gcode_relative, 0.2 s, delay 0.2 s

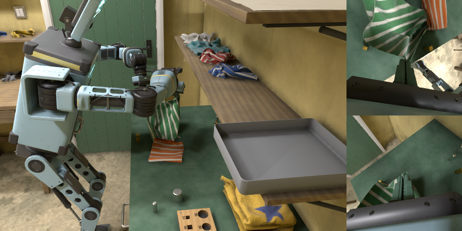R 557 149 981, 26 56 -78, 91 -42 0, 2. L 381 166 966, 10 -41 -91, -60 -75 27, 2. Base. Camera 393 -1240 1600, 9 88 -47, 99 -10 0

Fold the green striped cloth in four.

T1 G91 G1 X-4.9 Y-5.4 Z21.8 A0.0 B0.0 C-1.3 S0.2
T2 G91 G1 X-1.1 Y0.1 Z4.4 A-0.4 B-0.5 C-1.4 S0.5
